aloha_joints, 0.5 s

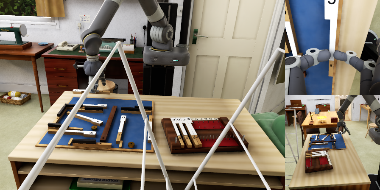R joints 41 33 -3 109 -13 46 125, 416 -358 62, -5 0 -100, -100 0 5, 5, tips 0 -16 158, 30 105 172, 0 12 160, -30 101 174. Torso joints 787. Base. Camera 1553 -66 570, -91 -3 -42, -4 100 3
[0.721, 0.576, -0.055, 1.910, -0.225, 0.804, 2.178, 0.03, 0.000, -0.016, 0.158, 0.030, 0.105, 0.172, 0.000, 0.012, 0.160, -0.030, 0.101, 0.174, 0.787, 0.000, 0.000, 0.000]

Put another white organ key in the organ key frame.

[0.719, 0.568, -0.057, 1.907, -0.229, 0.820, 2.172, 0.00, 0.000, -0.010, 0.155, 0.030, 0.096, 0.176, 0.000, 0.003, 0.156, -0.030, 0.095, 0.177, 0.787, 0.000, 0.000, 0.000]
